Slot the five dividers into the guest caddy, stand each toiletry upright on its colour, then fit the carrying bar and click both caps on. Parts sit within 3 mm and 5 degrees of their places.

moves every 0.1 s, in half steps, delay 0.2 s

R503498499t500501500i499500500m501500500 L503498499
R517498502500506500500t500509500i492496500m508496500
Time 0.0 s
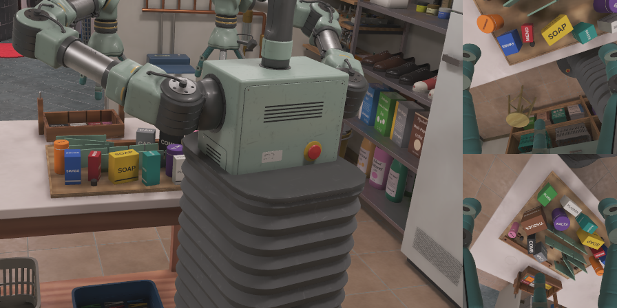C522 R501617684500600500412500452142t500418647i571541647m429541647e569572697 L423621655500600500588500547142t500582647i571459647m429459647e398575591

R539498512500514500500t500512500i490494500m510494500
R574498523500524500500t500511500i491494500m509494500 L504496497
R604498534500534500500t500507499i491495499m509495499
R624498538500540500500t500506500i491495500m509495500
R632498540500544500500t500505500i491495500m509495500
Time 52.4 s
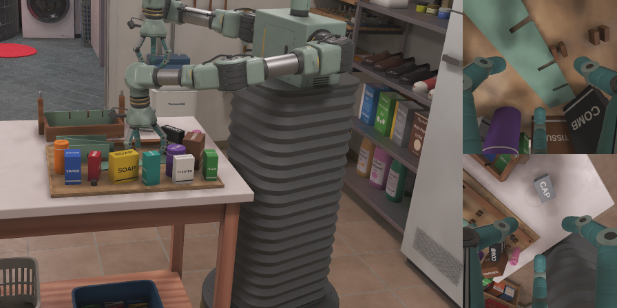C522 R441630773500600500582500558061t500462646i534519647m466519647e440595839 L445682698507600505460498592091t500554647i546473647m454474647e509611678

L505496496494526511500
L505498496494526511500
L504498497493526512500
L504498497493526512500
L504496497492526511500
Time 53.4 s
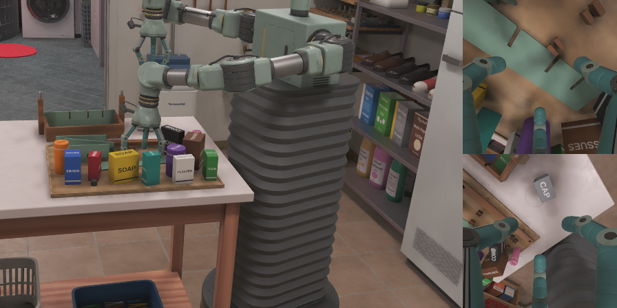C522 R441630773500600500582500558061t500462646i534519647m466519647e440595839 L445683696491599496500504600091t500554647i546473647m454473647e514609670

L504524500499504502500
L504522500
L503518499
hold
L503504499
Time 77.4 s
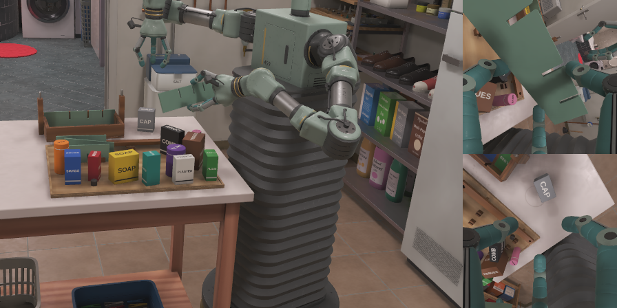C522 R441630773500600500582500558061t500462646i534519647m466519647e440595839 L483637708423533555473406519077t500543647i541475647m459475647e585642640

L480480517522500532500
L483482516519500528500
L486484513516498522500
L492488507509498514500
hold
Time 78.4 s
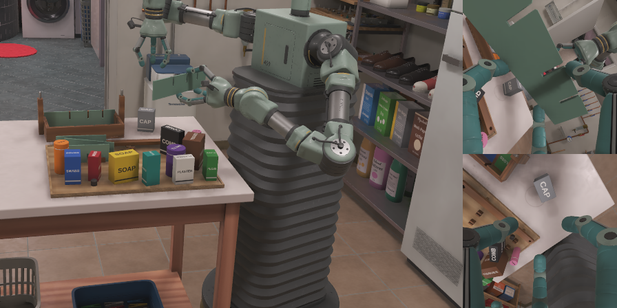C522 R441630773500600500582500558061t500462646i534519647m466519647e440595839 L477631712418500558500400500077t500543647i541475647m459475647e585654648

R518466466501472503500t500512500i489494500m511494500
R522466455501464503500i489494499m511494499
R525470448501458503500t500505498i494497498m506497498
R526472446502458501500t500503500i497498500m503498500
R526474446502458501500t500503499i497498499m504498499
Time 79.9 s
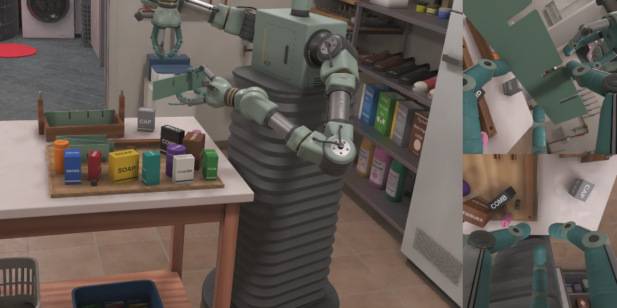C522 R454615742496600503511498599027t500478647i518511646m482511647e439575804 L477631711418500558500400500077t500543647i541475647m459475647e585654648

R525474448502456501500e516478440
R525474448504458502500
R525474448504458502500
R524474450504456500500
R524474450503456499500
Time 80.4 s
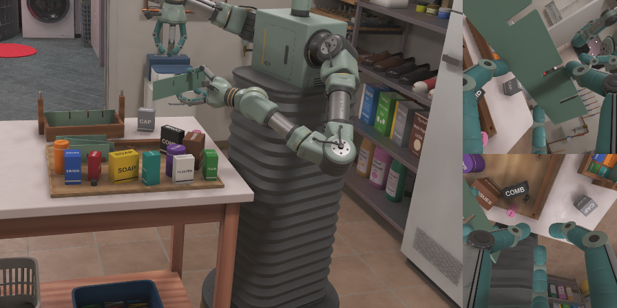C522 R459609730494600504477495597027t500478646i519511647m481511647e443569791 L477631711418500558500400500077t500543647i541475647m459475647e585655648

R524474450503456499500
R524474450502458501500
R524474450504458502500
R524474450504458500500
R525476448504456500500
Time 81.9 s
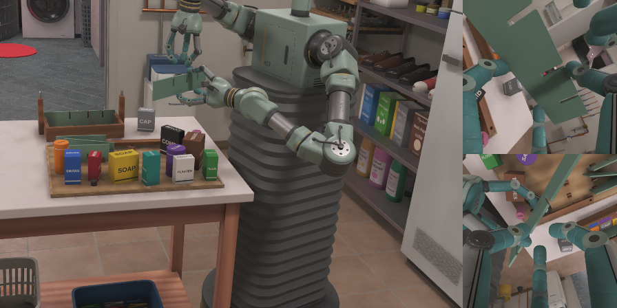C522 R471611704491599506419489557027t500478646i519511647m481511647e456563767 L477631711418500558500400500077t500543647i541475647m459475647e585655648

hold
L500498504
R499498506
R498498508
R498498508
hold
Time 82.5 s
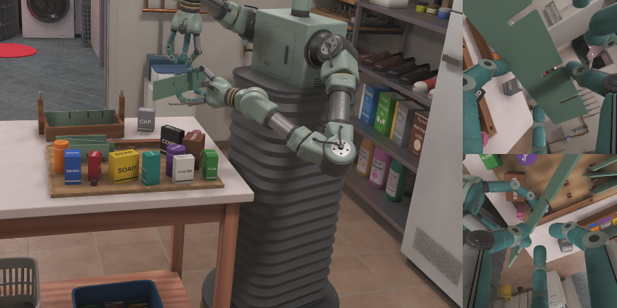C522 R470610704491599506419489557027t500478646i519511647m481511647e455563768 L477631711418500558500400500077t500543647i541475647m459475647e585655648

hold
hold
R501514503e495520493
R502530501e489532490
R503544504
R501542503500500500500
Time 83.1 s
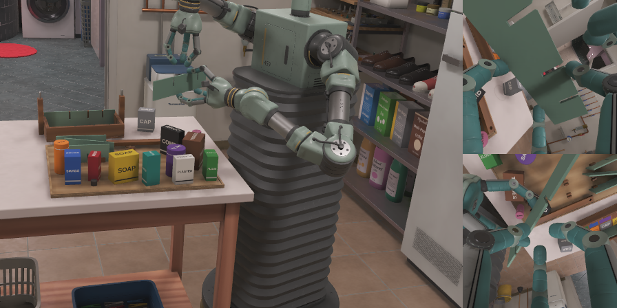C522 R470612705491599506419489557027t500478646i519511647m481511647e454565767 L478631711418500558500400500077t500543647i541475647m459475647e585655648

R503542504
R503536504
R503524504
hold
hold
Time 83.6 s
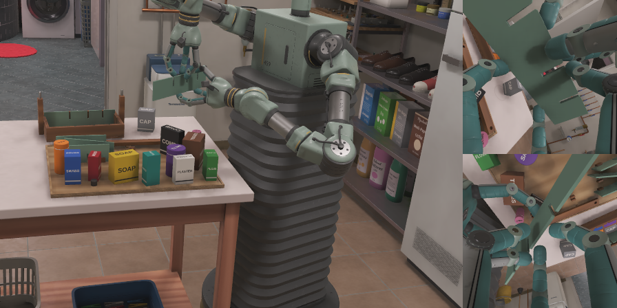C522 R470621704491599506419489557027t500478646i519511647m481511647e452571767 L477631711418500558500400500077t500543647i541475647m459475647e585654648

R500498504
hold
Rt500506501i495497500m505497500
hold
Rt500507500
Rt500510498
Rt500510497
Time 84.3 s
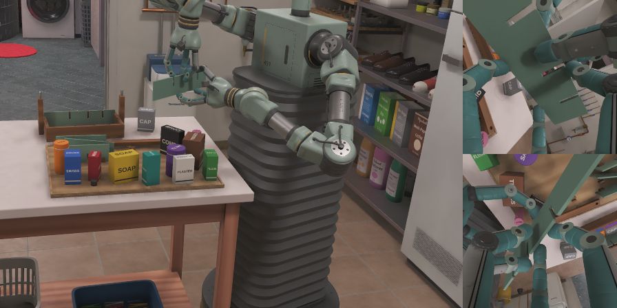C522 R470622704491599506419489557018t500483647i515508647m485509647e452572767 L477631711418500558500400500077t500543647i541475647m459475647e585654648

Rt500510497
Rt500511496
Ri499498500m501499500
Rt500511496m501497500
Rt500512494i498495499m502496499
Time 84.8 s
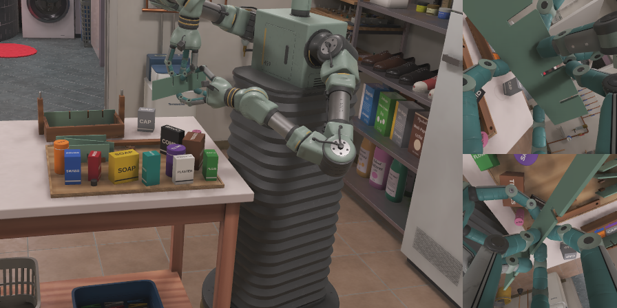C522 R471622704491599506419489557010t500494646i514510647m486509647e452572767 L477631711418500558500400500077t500543647i541475647m459475647e584654648

Rt500514492i498493498m502494498
Rt500515491i497491498m503493498
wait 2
Lt500499500i500501500m500501500
Lt500501500i500501500m501500500
Lt500501500i501499500m499499500
L506496501t500502500i502499500m498499500
L521496491t500503500i504499500m496498500
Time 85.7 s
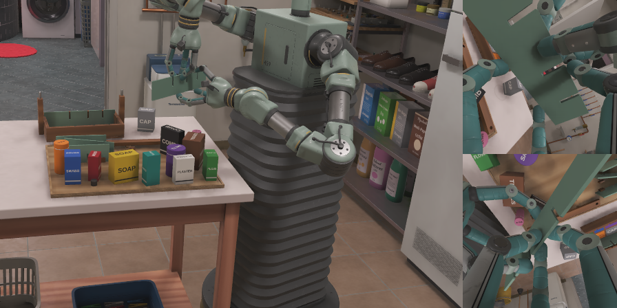C522 R470622704491599506419489557009t500494646i513510648m487509647e452572767 L477631711418500558500400500080t500545647i542474647m459474647e585654648

L539496478t500507500i506498500m494498500e547460471
Rt500504496i500497498m500496498 L562496460498500499500m496499500e577432457
Rt500505495i502496499m499495498 L574494449497500496500t500504499i501500500m498501500e596418455
Rt500507494i503495499m499493498 L576488445491500486500t500502499m500501500
Rt500510493i502493498m499492498 L567482449484500476500
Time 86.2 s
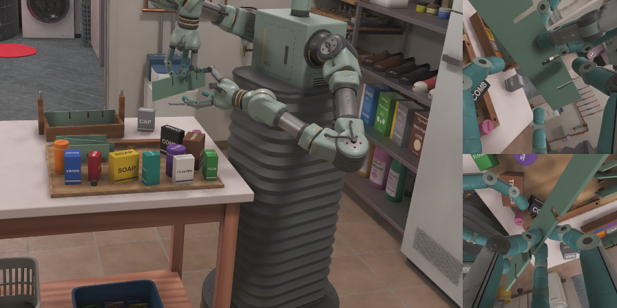C522 R470622704491599506419489557010t500494645i514510647m486509647e452572767 L487631705418501558499400501092t500552647i547472647m454472647e597645642

Rt500513493i501492497m500491498 L554476458477502470500
Rt500512494i500491497m501491498 L542474463475502466500
L538472466474500464500
L537472463474500464500
L539474464474500464500
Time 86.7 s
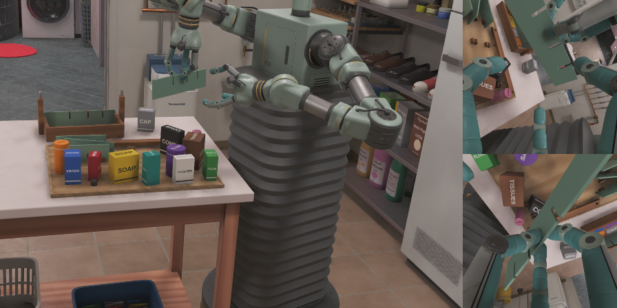C522 R470622705491599506419489557010t500494645i514509646m486508646e452572767 L499628694422528556477404516092t500553646i547473647m454473647e609624635

L539474464474500464500
L539474464474500464500
L537474463474500464500
L537476465474500464500
L537476465474500464500
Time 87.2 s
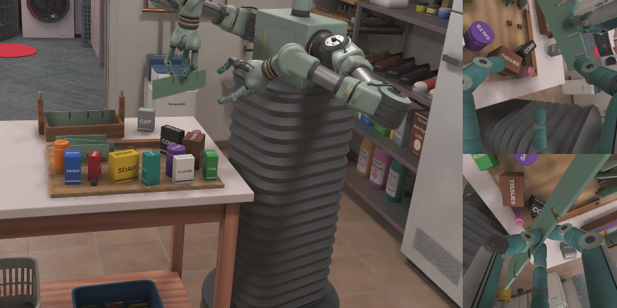C522 R470622704491599506419489557010t500494645i514509646m486508647e452572767 L508623685434558547452419534092t500553646i547473647m454473647e609611633

L538476466474500464500
L539474464474500464500
L538476466474500464500
L537476465474500464500
L537476465474500464500
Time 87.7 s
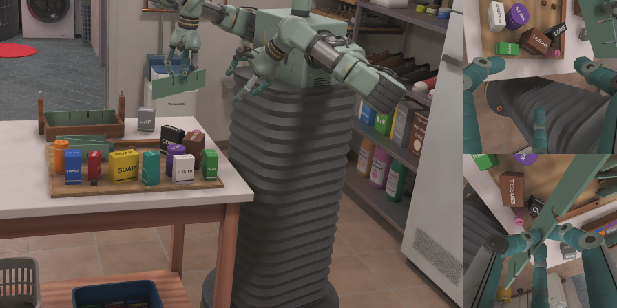C522 R470622704491599506419489557010t500494645i514509646m486508647e452572767 L517619675453582533433443547092t500553646i547473647m454473647e602601631

L537476465472500463500
L538476466473500461500
L538478466473500461500
L537478465474500464500
L536478467475500466500
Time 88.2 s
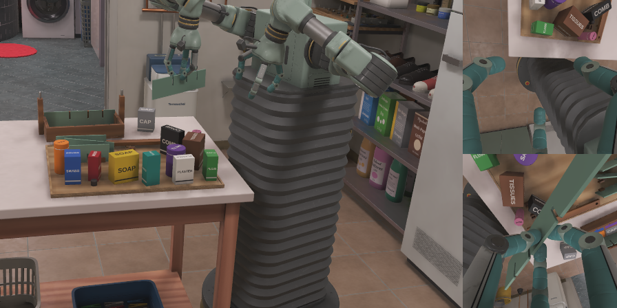C522 R470622704491599506419489557010t500494645i514509646m486508647e452572767 L526615666479597515421474556092t500553646i547473647m454473647e595589631

L530480473479500471500
L524484481483500477500
L514490491490500485500
hold
hold
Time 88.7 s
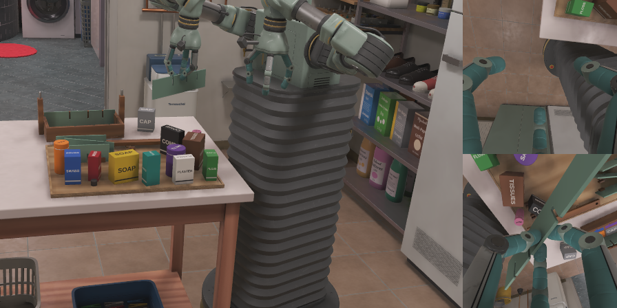C522 R470622704491599506419489557010t500494645i514509646m486508647e452572767 L532612659499600500418499558092t500553646i547473647m454473647e592578632

L501498503
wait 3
L501498507
L498496508
hold
hold
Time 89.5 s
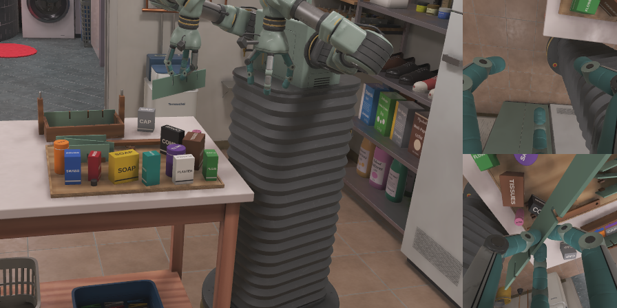C522 R470622704491599506419489557010t500494645i514509646m486508647e452572767 L532612659500600500418500558092t500553646i547473647m454473647e591578632

hold
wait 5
R489488512500502500500
R473484522500506500500
R444498538500512500500
R420522553500516500500
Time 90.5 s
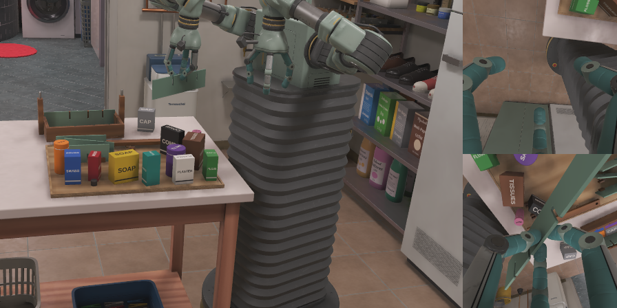C522 R469622705491599506419489558010t500494645i514509646m486508647e451571769 L532611660500600500418500558092t500553646i547473647m454473647e591578632

R405540565500518500500
R398546569500518500500
R399546567500518500500
R400546565502520501500e471540559
R400546565502520501500
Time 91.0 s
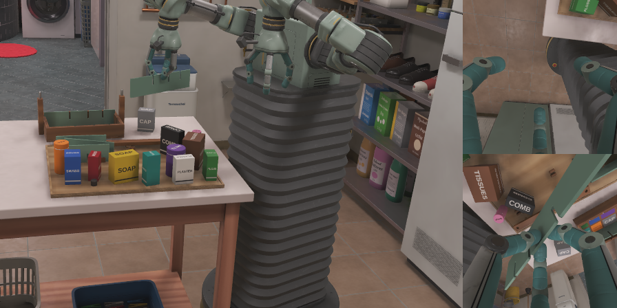C522 R451628717492599507427489567010t500494645i514509646m486508647e443576784 L532611660500600500418500558092t500553646i547473647m454473647e591578632

R399546567502520501500
R399546567500518500500
R399546567500518500500
R399548567502520501500
R400546565502520501500
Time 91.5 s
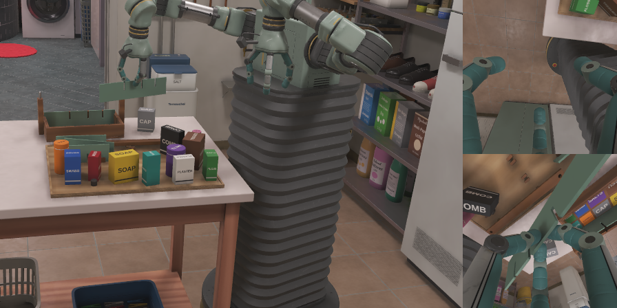C522 R428639731493599509438489577010t500494645i514509646m486508647e438584797 L532611660500600500418500558092t500553646i547473647m454473647e591578632

R400546565502520501500
R400546565502518501500
R401546568501520503500
R402546566501518503500
R403544564501518503500
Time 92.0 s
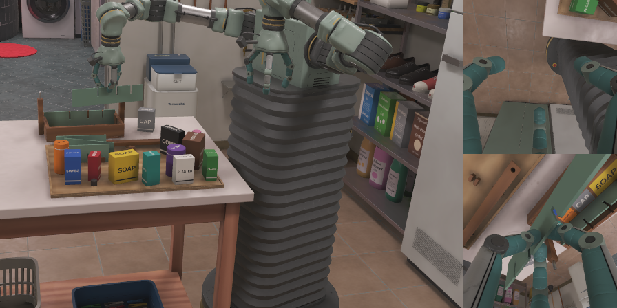C522 R405650745495599512450487586010t500494645i514509646m486508647e437590803 L532611660500600500418500558092t500553646i547473647m454473647e591578633

R409544561502518501500
R434544544
R464544526501508503500
R488530510
hold
